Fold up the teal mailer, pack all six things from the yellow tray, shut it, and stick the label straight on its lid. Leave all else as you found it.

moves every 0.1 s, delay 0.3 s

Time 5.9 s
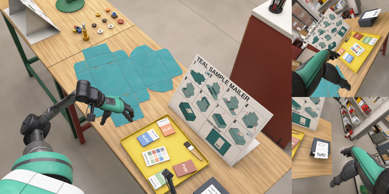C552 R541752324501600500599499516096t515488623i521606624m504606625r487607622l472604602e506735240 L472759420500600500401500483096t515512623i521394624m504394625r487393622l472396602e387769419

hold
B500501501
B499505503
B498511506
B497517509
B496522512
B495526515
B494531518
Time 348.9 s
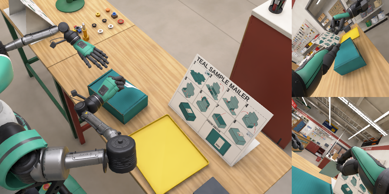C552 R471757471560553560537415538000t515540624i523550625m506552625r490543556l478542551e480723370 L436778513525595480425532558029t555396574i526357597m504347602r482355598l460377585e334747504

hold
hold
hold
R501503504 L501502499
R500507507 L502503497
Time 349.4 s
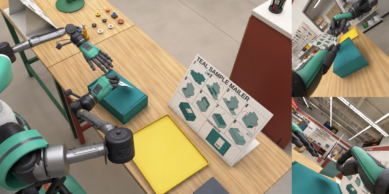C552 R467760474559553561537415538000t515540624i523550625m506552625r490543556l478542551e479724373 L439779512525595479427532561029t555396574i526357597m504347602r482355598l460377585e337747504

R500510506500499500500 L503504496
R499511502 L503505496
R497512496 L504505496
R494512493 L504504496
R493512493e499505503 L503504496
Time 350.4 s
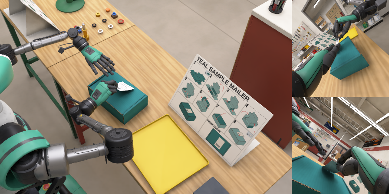C552 R464769474558553561536415539000t515540624i523550625m506552625r490543556l478542551e478730376 L441784509525595479427532561029t555396574i526357597m504347602r482355598l460377585e338749503

R497508497499500501500 L502502498
R497507498t501508497i499496498m500497498 L501501499
R498504498t500503499i500499499m500499499
Rt500499500i500501500m500501500
R500500500t500498500i500501500m500501500
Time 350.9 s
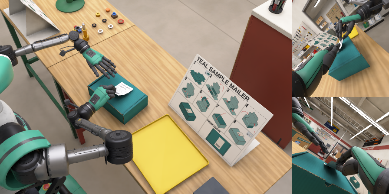C552 R462774471558554561538416539000t515539624i523549625m506552625r490543556l478542551e477733376 L443786508526594480427533560029t555396574i526357597m504347602r482355598l460377585e339750502

Rt500497500i500502500m500502500
Rt500497500i500503500m500503500
Rt500495500i500507500m500506500r500499501l500499501
Rt500494500i500508500r500500503l500500503
Rt501494500r500498506l501498505
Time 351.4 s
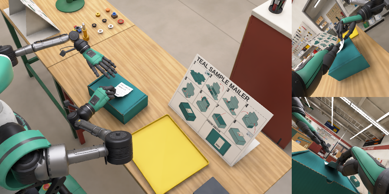C552 R462775471558554561538416539000t515537624i524551625m506554625r490543556l478542551e477733376 L443786508526594480427533560029t555396574i526357597m504347602r482355598l460377585e339750502

Rt501495501m500502501r500499503l500499503
Rr500498506l501498505
hold
Rr500499505l501499503
R499502499499500502500t500501500r500500502l500500502
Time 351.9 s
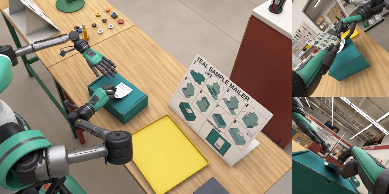C552 R462775471558555561538416539015t515530624i524560625m506560625r490541561l478540555e477733376 L443786508526594480427533560029t555396574i526357597m504347602r482355598l460377585e339750502

R499505498497500503500t500502500
hold
Rt500502500
hold
Rt500502500
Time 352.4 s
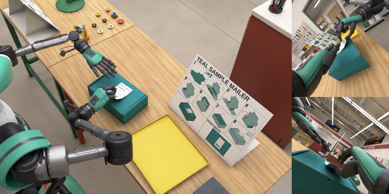C552 R462777471556558560540418542015t515530625i524560625m506560626r490540566l478539560e478733376 L443786508526594480427533560029t555396574i526357597m504347602r482355598l460377585e339750502

L501500499
R499500501t499501499 L506504496
R498500502 L511508492500501500500
R498500503 L513511490
R498499503 L513510492
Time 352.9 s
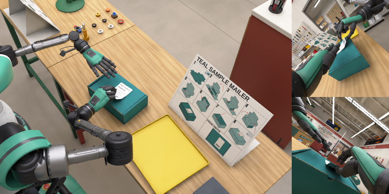C552 R462777471556558559540418542013t516532625i524560625m506560626r490540566l478539560e477733376 L443786508526594480427533560029t555396574i526357597m504347602r482355598l460377585e340751502

L508506495
R498500500t502500500
L499500500500500500500
Rt502499501
hold
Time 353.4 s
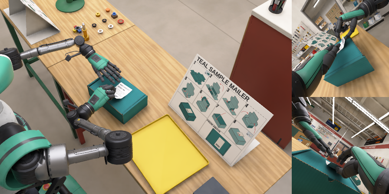C552 R461776472556558559540418542013t514532624i524560625m506560626r490540566l478539560e477734377 L449790504525595479428533561029t555396574i526357597m504347602r482355598l460377585e345752501

hold
Rt502500500
hold
L505505495
L514514487500501500500
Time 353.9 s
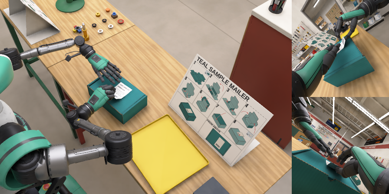C552 R461777472556558559540418542014t514531625i524560625m506560626r490540566l478539560e477734377 L449790504525594479428533561029t555396574i526357597m504347602r482355598l460377585e345752501

L516520486
L509518492
L502514498
L499513500m500501501
Rt501501500 L499515500m500501502
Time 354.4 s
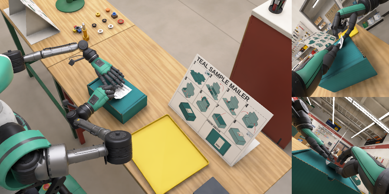C552 R461777472556558559540418542014t516531624i524560625m506560626r490540566l478539560e477734377 L454797500525595479428533562029t555396574i526357597m504347602r482355598l460377585e349755498

L499519500i501502502m500501502e503502498
R499500499 L499518500m500502503l500499500
R497500497 L499516500m500504506l499500500
R495501495t500502499 Lt501501501l500502502
R495500494e499499502 Lm500507509r499505506l500503504
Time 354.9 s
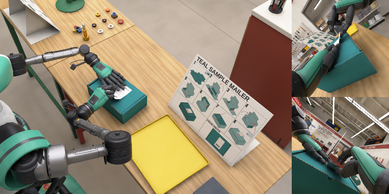C552 R460777472556557559540418542014t516531625i524560625m506560626r490540566l478539560e477734377 L454801500529593477430537561034t555396574i527352591m504342596r483351592l460376583e350757497

R493499493 Li501507509m500508510r499505507l500505506
R491498491t499502499 L498513499t500501502i500507509m499509510r499506507l499503503
R493500492t499500500 Li500507509r499507508l500504504
R495500494t499501501 Li500508509m499509510r499506507l500503502
R495500494 Lt501501502i500509510r500508509
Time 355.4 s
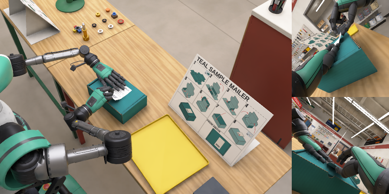C552 R457777469556557560540418541012t516532624i524560625m506560626r490540566l478539560e477734377 L454801500530592477430538561033t555395573i528353592m505342597r483351593l460376584e350757496

R494500493t500501500 Lt501502501m500509510
R495500495 Lt502502501i500510511m500510511r500509510
Re500505498 Lt501501501m500511511l500503504
Lt500500501i500510511m500511511r500509510
Lt496499501i500510511m500511511r500509510l500502503
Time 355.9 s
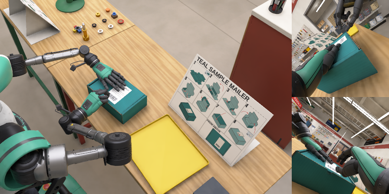C552 R453776464556557560540418541011t515534625i524560625m506560626r490540566l478539560e477735376 L454801499531592476431539561032t556397575i527355594m504344598r482353595l460377584e350758496

Lt501501500i500510510r500510510
R501500501
R502497500t500497500i500504500m500503499 L497515501t501501499m500511511r500509509l501501501
R506481494t500491500i500509500m500509499 L497507502t500500499i499510510m500511512r500509509
R512466487t500486500i500514501m500514500e510478476 L497498502t499499499
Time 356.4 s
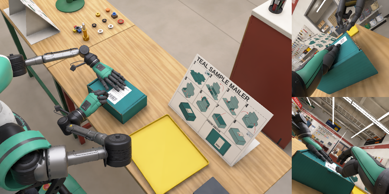C552 R453776464556557560540418541011t515534624i524560625m506560626r490540566l478539560e477736376 L455801499531592476431539561031t555397575i527356596m504346600r482354597l460378586e350758497

R524466483t500483500i500517500m500517500e511473463 L497490502m500511512r500509509l500499500
R536474482t500482500i500518500m500518500e509475452 L496486499m500509509l500499499
R543480482t500481500i500518500m500518500e505479445 L491488483t499499500i500506505m500508507l500499499
R545483482t500481500i500518500m500518500e500483444 L486494469t500499500i501496496m500502501r500496496
R545483482t500484500i500518500m500518500e495487447 L489505475i501492493m500498498r500492492l500501501
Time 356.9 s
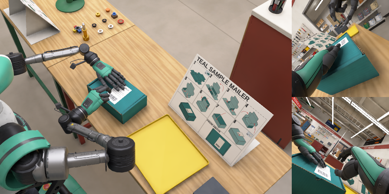C552 R461764458556557560540418542043t515518624i524576625m506576625r490540566l478539560e481726360 L454797499527594478429535561024t556397574i526363604m504352608r482362604l460378586e348755498

R545484482t500485499m500516500e491491450 L495514490i500491492m500493493l499498497
R547485482t500490499e488493452 L500519499t501501500i500495495m501496497r500495495l499497496
R544486484t500494499i500504499 L501518500i500498497m501496496
R527492489 L500507499t500500501i500502501m501498498
R510497496 L500496499i500501500
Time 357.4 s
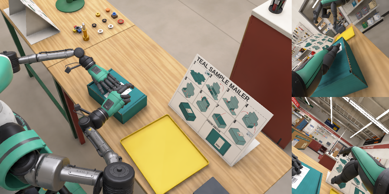C552 R484754448556557559539418542096t515492624i524603625m506604625r490540566l478539560e478719332 L449798490526594479428533561027t556396574i527358599m503350605r482357599l461380589e342757498

L500489500t499499500m501501501l500498497
L497485500i500500501m500501501l500498497
L483488498i500499500l500501501
L470494496t501500500l499498498
L476505497
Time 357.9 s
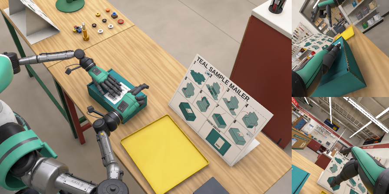C552 R494752445556558559540418542096t515488623i524605625m506606625r490540566l478539560e476719326 L450797490525594479428533561030t556396575i527357597m505346601r482355597l461379588e341756499

L491513499t499500500
L500517500t497499500l500500499
L501517500l500500499e502503499
L500511499t496499500i500499499m500501501
Lt501500500i500499499
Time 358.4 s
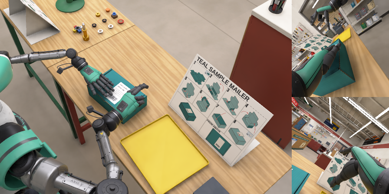C552 R494752444556557559539418542096t515488623i524605625m506606625r490540566l478539560e476719326 L441798489525594479428533562030t557397574i527356597m505346601r482355597l460377586e333757499

Lm500503504
L499506500i500501501r501502503l500499498
Lm500504505r501503503
Lm500505506r501502503l500499498
L498493500i500502502l500499497
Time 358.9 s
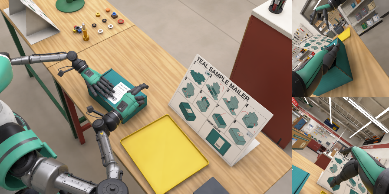C552 R494752444556557559539418542096t515488623i524605625m506606625r490540566l478539560e476719326 L441800489528594478429535561032t555396574i527354594m504344599r482353595l460378586e332757499

L497472502i500503502m500506506r501504504
L491458509i500502502m500505505l500497496
L480459518m500499499r500501500l500498497
L470466526m500497497r499498498
L466471530l500499499e476481505
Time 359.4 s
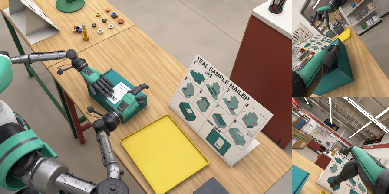C552 R494752445556557559540418542096t515488623i524605625m506606625r490540566l478539560e476720326 L440793490526594479429534561028t556396574i527357597m504349605r483356599l460378587e330753501

L465475532l499498497e478481504
L465476532
L465475532
L464475532500501501500l500499498
L472481524l500498497
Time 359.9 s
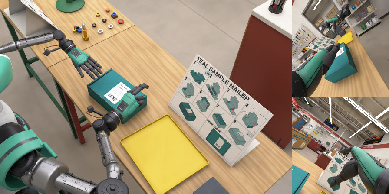C552 R494752445556557559539418542096t515488623i524605625m506606625r490540566l478539560e476719326 L424776504526594479428533561029t556396574i527357597m504347602r482355597l460377586e318744503

L487491512
L497498503
hold
hold
hold
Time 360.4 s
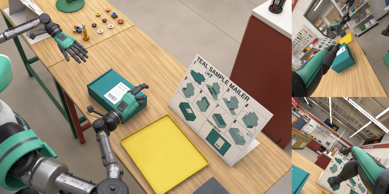C552 R494752445556557559539418542096t515488623i524605625m506606625r490540566l478539560e476719326 L410767516525594479429533562029t556396574i527357597m504347602r482355597l461378587e312740503

hold
hold
hold
hold
hold
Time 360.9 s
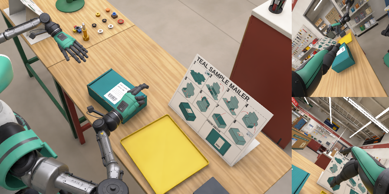C552 R494752445556557559539418542096t515488623i524605625m506606625r490540566l478539560e476719326 L410767516525595479429533562029t556396574i527357597m504347602r482355597l461378587e312740503

hold
hold
hold
hold
hold
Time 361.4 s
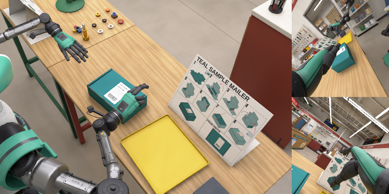C552 R494752445556557559539418542096t515488623i524605625m506606625r490540566l478539560e476719326 L411767516525595479429533562029t556396574i527357597m504347602r482355597l461378587e312740503

done
